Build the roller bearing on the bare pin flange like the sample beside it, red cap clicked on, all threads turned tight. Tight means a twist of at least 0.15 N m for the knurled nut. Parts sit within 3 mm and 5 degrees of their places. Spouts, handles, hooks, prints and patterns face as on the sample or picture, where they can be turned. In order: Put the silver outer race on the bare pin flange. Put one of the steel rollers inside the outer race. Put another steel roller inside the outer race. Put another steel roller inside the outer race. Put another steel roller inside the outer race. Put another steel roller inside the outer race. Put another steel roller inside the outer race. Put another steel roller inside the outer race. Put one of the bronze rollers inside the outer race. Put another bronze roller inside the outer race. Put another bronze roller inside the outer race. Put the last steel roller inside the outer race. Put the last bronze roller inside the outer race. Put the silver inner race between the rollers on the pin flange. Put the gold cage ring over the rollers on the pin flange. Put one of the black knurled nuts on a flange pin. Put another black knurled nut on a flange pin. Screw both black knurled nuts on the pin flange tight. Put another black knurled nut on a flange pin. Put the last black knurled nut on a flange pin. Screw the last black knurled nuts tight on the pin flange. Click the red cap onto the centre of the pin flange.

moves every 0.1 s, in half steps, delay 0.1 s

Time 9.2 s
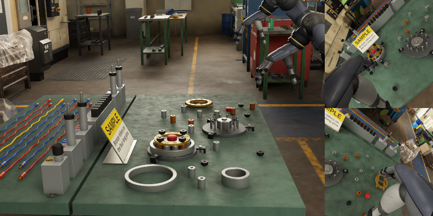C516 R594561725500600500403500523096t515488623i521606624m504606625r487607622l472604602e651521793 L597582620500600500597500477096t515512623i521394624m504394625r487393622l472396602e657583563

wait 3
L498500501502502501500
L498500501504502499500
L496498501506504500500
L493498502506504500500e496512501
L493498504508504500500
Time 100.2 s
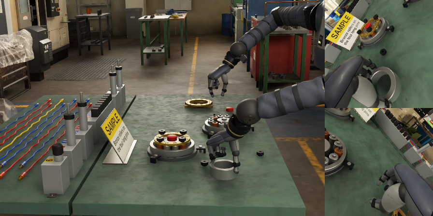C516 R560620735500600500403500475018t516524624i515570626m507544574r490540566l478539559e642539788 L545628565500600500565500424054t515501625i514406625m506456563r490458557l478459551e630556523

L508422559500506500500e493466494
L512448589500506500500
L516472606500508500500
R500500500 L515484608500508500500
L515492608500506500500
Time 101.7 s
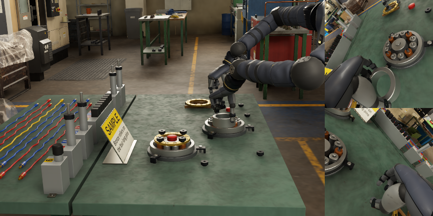C516 R560620736500600500403500475018t516524624i515570626m507544574r490540566l478539559e641539788 L556619648501600500550499413055t513500624i514406625m506455563r489457556l478458551e598563553

L517494607500508500500t503459496i504542495e460510582
L517496607500506500500e463508587
L516498606501506502500e470510589
L514502596501506502500e480514584
L512506580502506501500e486508573
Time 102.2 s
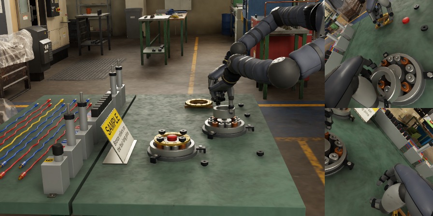C516 R560621736500600500403500475018t516524624i515570626m507544574r490540566l478539559e641539788 L560620679500600500543499410055t513500624i516406625m506455563r489457556l478458551e589566577

L508504546500504500500
hold
hold
Lt504459496i502543495
L502494499
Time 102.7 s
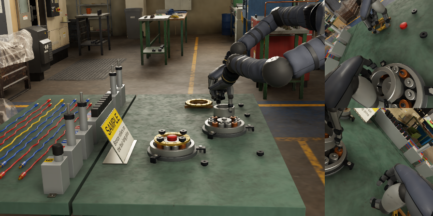C516 R560620735500600500403500475018t516524624i515570626m507544574r490540566l478539559e641539788 L561621683500600499542499409055t514500624i516406625m506455563r489457556l478458551e588567583

hold
hold
R504498501 L504492501
hold
hold
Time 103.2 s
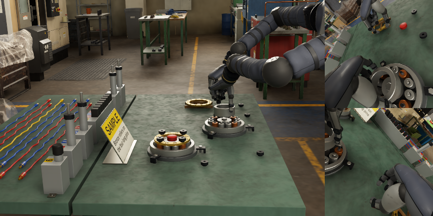C516 R561620736500600500403500475018t516524624i515570626m507544574r490540566l478539559e642539788 L561621683500600500542499409055t515500624i515406625m506455563r489457556l478458551e588567583

hold
hold
L499510498
L499524498
L501524498
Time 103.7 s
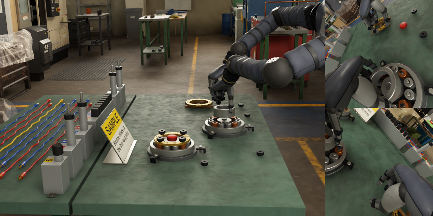C516 R561620736500600500403500475018t516524624i515570626m507544574r490540566l478539559e642539788 L561624683501600499542499409055t515500624i515406625m506455563r489457556l478458551e589568583

L502514501
L502510501
L502506501
L501502498
hold
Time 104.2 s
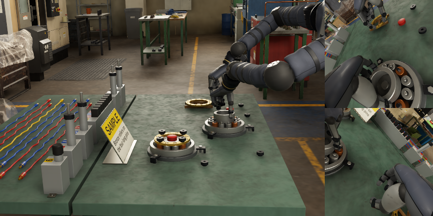C516 R561620736500600500403500475018t516524624i515570626m507544574r490540566l478539559e642539788 L561628683500600499542499409055t515500624i515406625m506455563r489457556l478458551e590570584

hold
hold
L502494501
L502496501
L502504501
L500512500
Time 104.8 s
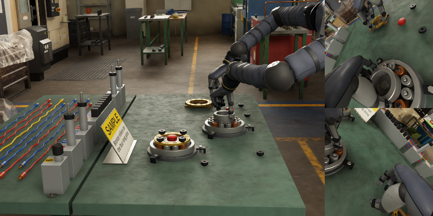C516 R561620736500600500403500475018t516524624i515570626m507544574r490540566l478539559e642539788 L561629683500600499542499409055t515500624i515406626m506455563r489457556l478458551e590571584

L500512500
L502508501
hold
hold
L500498500t502468498i502531498
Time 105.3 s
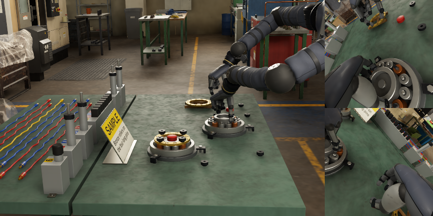C516 R561620736500600500403500475018t516524624i515570626m507544574r490540566l478539559e642539788 L561632683500600500542499409055t515501624i515407626m506455563r489457556l478458551e591572584

R500500500 L500496500t500489501i500511501
Lt500501500i500499500
L500492500t500502500i500498500
L501476498t500503500i500497500
L503464497t500505500i500494500m500501503r500501502l500501502
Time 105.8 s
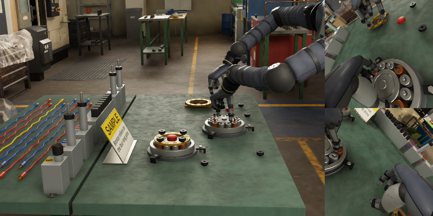C516 R561620736500600500403500475018t516524624i515570626m507544574r490540566l478539559e642539788 L561628683500600500542500409060t515504624i515403626m506455563r489457556l478458551e590571584

L501460498500500500500i500495500m500501506r500501504l500501503
L500462500m500500507r501503505l501502506
L500476500m500500506r500501506l501501504
Lm500500506l500500503
Lr500500504l500500502
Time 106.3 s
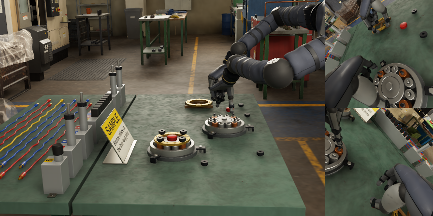C516 R561620736500600500403500475018t516524624i515570626m507544574r490540566l478539559e642539788 L561622683500600500542500409064t515507624i515399625m506456573r490459563l478460557e589568583

Lr500500502
Lr500500502
Ll501500501
Lr500500501
L500500500
Ll500501501
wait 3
Lt500501500i500498500
Lt500503499i500497499
Lt500504499i500495499
Lt500504499
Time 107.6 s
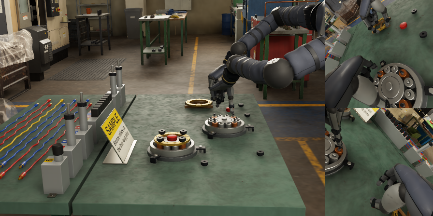C516 R561620736500600500403500475018t516524624i515570626m507544574r490540566l478539559e642539788 L561622683500600500542500409069t515510624i515397624m506456574r490460566l478461559e589568583

hold
hold
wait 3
Rt499496501i499505501
Rt499486502i499517502
Rt499473501i499527500
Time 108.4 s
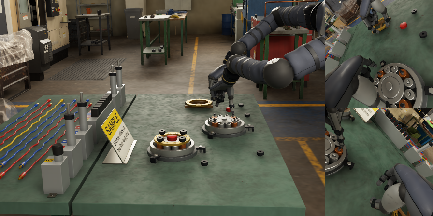C516 R561620736500600500403500475026t515519625i515576627m507544574r490540566l478539559e642539788 L561622683500600500542500409072t515512623i515395624m506456574r490460566l478461559e589568583

Rt500470498i500526498
Rt501477496i501520496
Rt501488497
hold
hold
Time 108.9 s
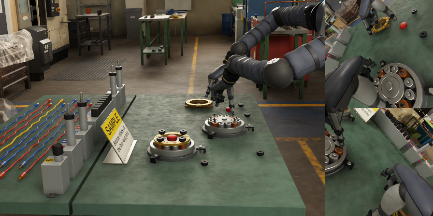C516 R561620736500600500403500475071t515487623i515604624m507544574r490540566l478539559e642539788 L561622683500600500542500409072t515512623i515395624m506456574r490460566l478461559e589568583

hold
B499500497
B496500487
B493500472
R505498504 B489500457
B486501445
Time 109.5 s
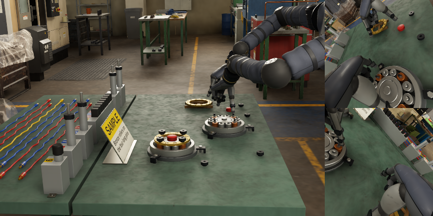C516 R567620742500600500402500480071t515487623i515604624m507544574r490540566l478539559e655539791 L564622689500600500537500407072t515512623i515395624m506456574r490460566l478461559e587568590

L505498504 B483501437
R504500501 B481501432
B481501429
R502498499 L501500498 B481501429
B482501433
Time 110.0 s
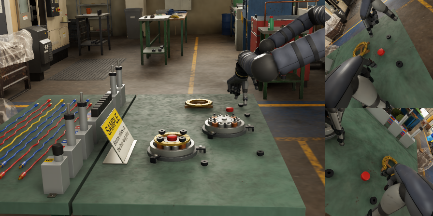C516 R604620767500600500400500506071t515487623i515604624m507544574r490540566l478539559e702539791 L588622717500600500512500401072t515512623i515395624m506456574r490460566l478461559e584568615

B484501439
B486501448
R496500499 B489501461
R495500496 L497500497 B493500475
B497500489
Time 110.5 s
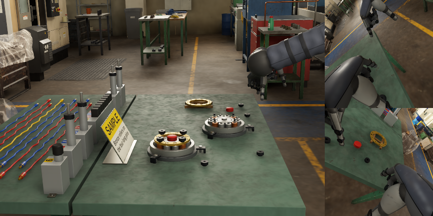C516 R638620779499600500403499526071t515487623i515604624m507544574r490540566l478539559e733539784 L611621733500600500492500400072t515512623i515395624m506456574r490460566l478461559e586568632

R492500498 L492502498 B505500498
B516500501
B529500500
B541500500
B551500500
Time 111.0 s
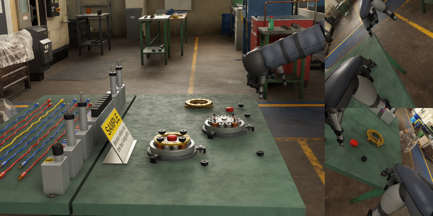C516 R628620784499600500404499526071t515487623i515604624m507544574r490540566l478539559e723539790 L601621738500600500491500400072t515512623i515395624m506456574r490460566l478461559e575568638

R495504503 L495502503 B558500500
B561500501
B561500501
B558500500
B553500500
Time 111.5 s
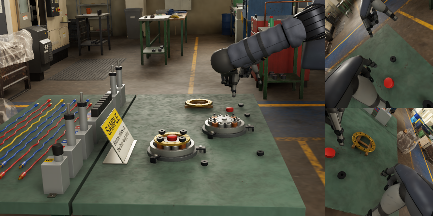C516 R601621799500600500403500526071t515487623i515604624m507544574r490540566l478539559e694539806 L574622753500600500492500400072t515512623i515395624m506456574r490460566l478461559e547568654

B545500500
B534500500
B521500500
B509500500
hold
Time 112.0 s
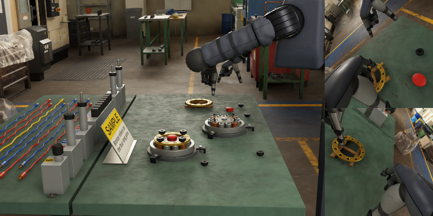C516 R583621808500600500403500526071t515487623i515604624m507544574r490540566l478539559e680539813 L557622762501600499492499400072t515512623i515395624m506456574r490460566l478461559e532568661

hold
hold
hold
hold
hold
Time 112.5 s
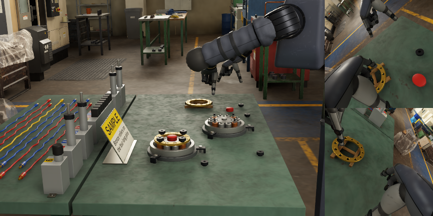C516 R584620808500600500403500526071t515487623i515604624m507544574r490540566l478539559e680539813 L558622762500600500492500400072t515512623i515395624m506456574r490460566l478461559e532568661

hold
hold
hold
R483500495500484500500t500513501i500492501 L488500505500506500500t500492501i500515502
R466500488499470502500t500517501i500488501 L474500509502512499500t500489501i500518497
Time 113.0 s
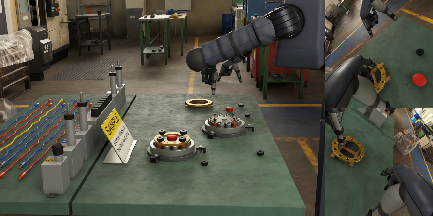C516 R584620808500600500403500525071t515488623i515604624m507544574r490540566l478539559e679539814 L558622762500600500491500400071t515512623i515395624m506456574r490460566l478461559e532568661

R451500484499466504500t500515499i500488501 L465500515502512499500t500486501i500516495
R443500482499464504500t500510493i500494499 L458500515502512499500t500489497i500513485
R441498481499464502500t500511486i500493490 L458500517502514499500t500489491i501511486
R441500479499464502500t500510485i500491486 L458502517502514501500t500487483i501511489
R441502479499464502500t501511488i501490483 L460508516502512501500i501510496
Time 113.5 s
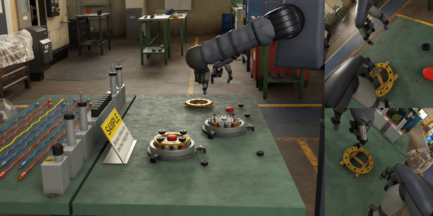C516 R569620803498600499400498491038t516512615i515585622m507544574r490540566l478539559e665540816 L547622766501600502478502402037t515492619i516423610m506456574r490460566l478461559e533566664

R443508482501464502500t501511494i501490489 L463514514502512499500t501489490i500503499
R443516482501464504500i501490495 L466526511502514499500t500494498
R447526481499464504500t500504499i499500501 L470532510504514501500t501495499i501505498m500500499r500500499l501500499
R455534483499464502500t501509498i501495498m500500498r500501498l501500498 L479538509504512501500t500499499i500503500m500500501r500500501l501500500
R464544488499464502500t500499500i500497499m499500500r499500500l501500500 L486542506502512499500t501497499
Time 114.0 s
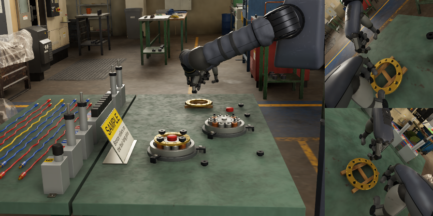C516 R553626797497600497411496455019t517525606i516574609m507544574r490540566l479539559e647547815 L537629770502600504466505406020t516479607i517431607m506456574r490460565l479461559e537570669

R474554490499464504500t500499500m500500501 L491544504502514501500m500500501r500500501
R483556493499466504500t500498501i501497500m500500501r500500501l500500501 L495542503502514501500t501497500
R492546498501466504500t500508498i501491497m500500498r500500498l500501498e464538481 L496534501502512501500t500495499i501506498m500500498r500500498l500499499
R498530499501466504500t500501500i500498500m500500499r501500500l500500501 L498522499502512501500t500499500i500499500m500500499r500500499l500499500
R500514500501478502500t500498500i499502501m500500501r500500501l500500501 L501510498502508501500i500499500
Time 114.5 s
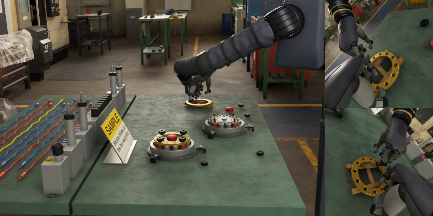C516 R548638796495600495428493431011t517528605i518565606m506544573r490540565l479539558e636559810 L536639771503600505455506411015t517475606i517433607m506456574r490460565l479461559e543574675

Rt500495501i499505502 Lm500500501r500500501l500500501
Rt500497501m500500501
L500498500
R500502500 L500500500
R501510498 L501508498
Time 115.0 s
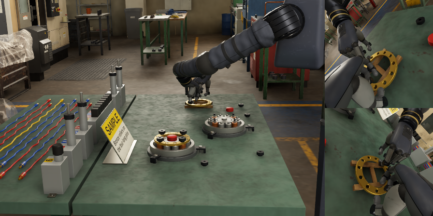C516 R548640796495600495433493426017t517524606i517569607m506544574r490540566l479539560e635560810 L536640771503600506453506412017t517476606i517431607m506456574r490460566l479461560e543574675

R502520494 L503518497
R502524494 L503524497e505504505
R502524499 L501524498e504500507
R500516500 L500514500
hold
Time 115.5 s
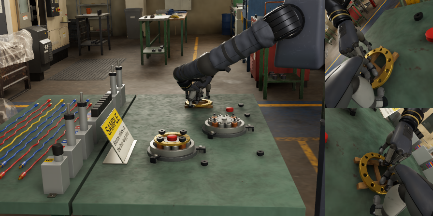C516 R549645795495600495433493426017t517524606i517569607m506544574r490540566l479539560e634563808 L536645770503600506453506412017t517476606i517431607m506456574r490460566l479461560e544575676

hold
hold
Li500499501
hold
Ri500501501
hold
hold
Rt500505500i500495500 Lt500495500i500505500
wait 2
Ri501495500 Li501505500
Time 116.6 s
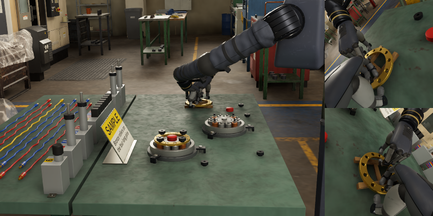C516 R549645795495600495433493426011t517529607i517565607m506543574r490540566l479539560e634563808 L536645770503600506453507412011t517471606i517435607m506456574r490460566l479461560e544575676

Ri501495500
Rt501501500 Lt501498500i501505501
Rt501503500i500501500 Lt500497500i500505500
Rt500504500 Lt500497500i499499500
Rt500503500 Lt500500499i500502499
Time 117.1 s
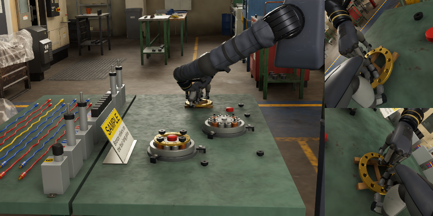C516 R549645795495600495433493426007t518531607i518564608m506543574r490540566l479539560e634563808 L536645770503600506453507412007t517469607i518439608m506456574r490460566l479461560e544575676

Rt500502498i500495498m500500499r500500499l500500499 Lt501495497i501506497m500500498r500500498l500500498
Rt501505496i501490496m500500497r500500497l501500497 Lt501491495i502511495m500500497r500500497
R498500499t501509495i502487494 Lt501490495i502511494m500500497l501500497
Ri502488495m500500497r500500497 Lt501489496i502512495m500500497r500500497
Rt501510496m500500497r500500497l501500497 Lm500500497r500500497l501499498
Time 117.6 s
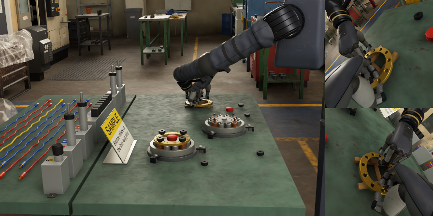C516 R548645794495600495433493426006t517532606i518562607m506544571r490540563l479539557e634563808 L536645770503600506453507412005t518468606i518440607m506456571r490460563l479461557e545575676

Rm500500497r500500497 Lm500500497l501500498
Rm500500497r500500497 L499502498t501490495m500500497r500500497l500500498
Rm500500497r500500497l500500498
R499496502 L498498499i502512494m500500497r500499497l500500498
R499486502m500500497r500501497l500501498 L498488499
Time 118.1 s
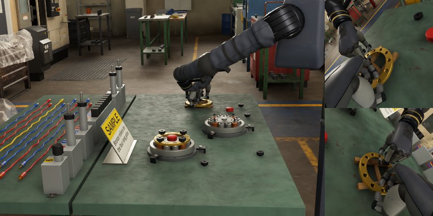C516 R548645794495600495433493426006t517532606i518562608m506544566r491540559l479539553e634563808 L536645770503600506453507412005t517468606i518440608m507456566r490459559l479460554e544575676

R499462502 L498464499m500500497r500499498l500499498
R499432502 L501434498
R502414501i503488494m500501498r499501499l500501499e517450521 L501414498
R502408501e517450519 L501410498m500499499r499499499l500499499
R500430500e515462513 L501430498
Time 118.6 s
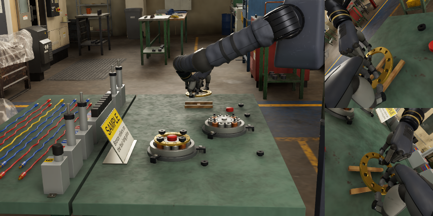C516 R548626795494600495433493426006t518533606i520562608m506545563r490541557l479541552e638554812 L536626770503600506453507412005t517468606i518440608m507456563r490458557l478459552e538569672

R499466502r500501499l500501499 L500466500
Lr500499499
hold
hold
B496500503
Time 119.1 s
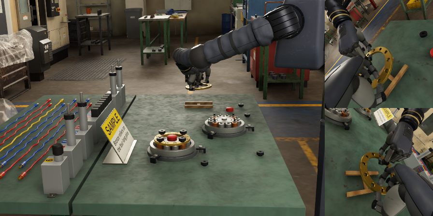C516 R548624795495600495433493426005t517533606i520562608m506545563r490542556l478542551e639552813 L536624770503600506453506412005t518468606i518440608m507455563r490457556l478458551e536567671

B485500511
B469499522
R506492493 L507492491 B456499532
B449498537
L512490489 B448498538
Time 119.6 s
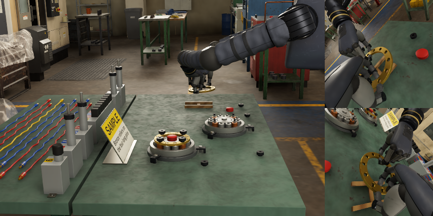C516 R553624778496600494440493420005t517533606i520562608m506545563r490542556l478542551e643552804 L544624752503600506461507408005t518468606i518440608m507455563r490457556l478458551e553567653

Rt502509495r500501500 B452498533
R496502505 B462499525
B477500515
R491506510 L491506508 B492500505
hold
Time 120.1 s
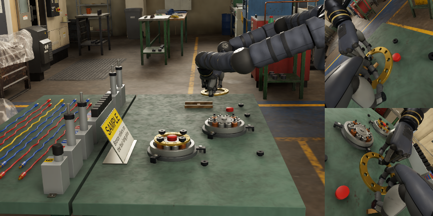C516 R562624762495600494447493416005t518533606i520562608m506545563r490543556l478542551e648552796 L554624736502600506469507405005t518468606i518440608m507455563r490457556l478458551e571567638

hold
hold
hold
hold
hold
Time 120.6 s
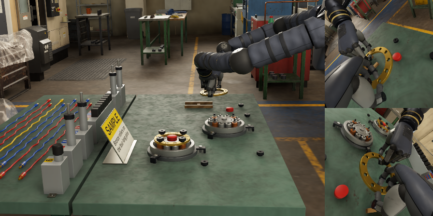C516 R562624762496600494447493416005t518533606i520562608m506545563r490543556l478542551e648552796 L554624736502600506469507405005t518468606i518440608m507455563r490457556l478458551e571567638

hold
R501500473500502500500 L499500473500502500500
R506498443500504500500 L501498444500504500500
R507496423500506500500t503509496i500488493 L503496424500506500500
R506496414500506500500 L503498416500506500500
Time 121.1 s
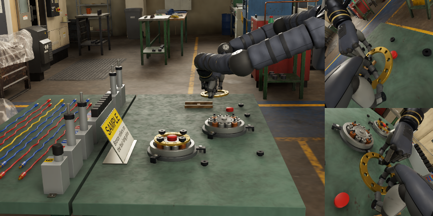C516 R562624752495600494445492417005t518533606i520561608m506545563r490543556l478542551e647551796 L554624727502600506467506406005t518468606i518440608m507455563r490457556l478458551e569568628

R506498412500506500500e479484494 L502500413500506500500
R506498414500508500500 L501498415501506498500
R505498416500508500500 L503498416499506498500e500496421
R506498414500506500500 L504500414498506499500e501492423
R506496414502506501500 L502498413500506500500
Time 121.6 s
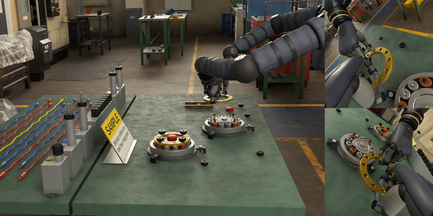C516 R564624726495600494440493420006t518532606i519561608m506545563r490543556l478542551e639548793 L554624701502600506461507408005t518468606i518440608m507455563r490457556l478458551e568568605

R506498412502508501500 L502498413500506500500
R504500414500508500500 L501500415500506500500
R505504416500508500500 L503504416499506498500
R505510416500508500500 L503508418499506498500
R504518420500508500500 L502516421498506499500t500490495i503513493l500500499e520492443
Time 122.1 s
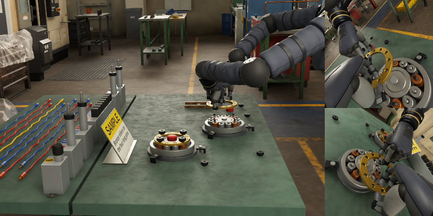C516 R566626702495600494436493424006t518532606i519561608m506545563r490543556l478542551e627549785 L554625677503600506456507410005t518468606i518440608m507455563r490457556l478458551e573568586

R502526440500508500500 L500524442500506500500e515496463
R502528465 L502530465500506500500
R501518488499504502500 L502520486
R500506500
hold
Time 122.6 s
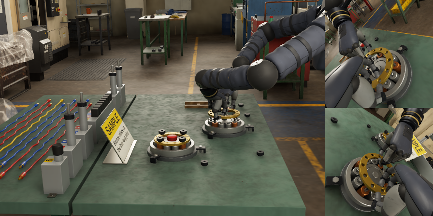C516 R567631695494600494434492426006t518532606i519561608m506545563r490543556l478542551e625557780 L554630671503600506454507412005t518468606i521440609m507455563r490457556l478458551e576568580

L502498501500502500500
R498498501
R497498503502502499500
hold
hold
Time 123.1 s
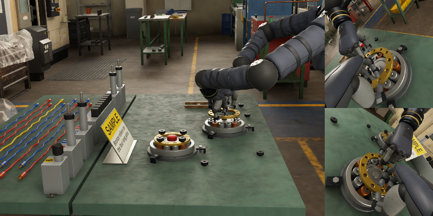C516 R567630695495600495433493426006t518532606i519561608m506545563r490543556l478542551e624557780 L554630671503600506453507412005t518468606i521440609m507455563r490457556l478458551e576568580

R499502504 L503500503
R499504504 L503504503
R499510504 L502510501
R499516504 L502514501499500502500
R499518504 L501516502
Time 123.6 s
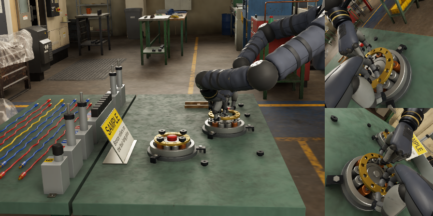C516 R567633695495600495433493426006t518532606i519561608m506545563r490543556l478542551e625558779 L555633671503600506453506412005t518468606i521440609m507455563r490457556l478458551e576569581

R499516504 L501516502500500500500
R499514504 L502514501t501490495i500512492
R499510504 L502510501
R499506504
hold
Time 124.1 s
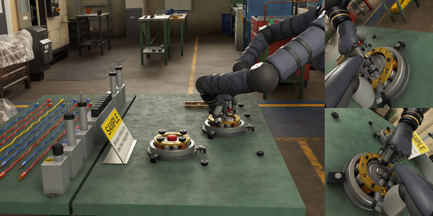C516 R567636695495600495433493426006t518532606i519561608m506545563r490543556l478542551e625560779 L555636671503600506454507412005t517467606i519440608m507455563r490457556l478458551e577571582

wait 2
R497498503t502505498i501494497 L500496500t501495498i501507497
R497490503t500501500i500499500 L500490500t499500500i500501500
R499468504t500498500i500502500 L499468502t500502500i500499500
R500448506t500497501i500503500 L499448498t500503501i500497500
R509448519t500496500i500504500e510460524 L493448481t500504500i500497499
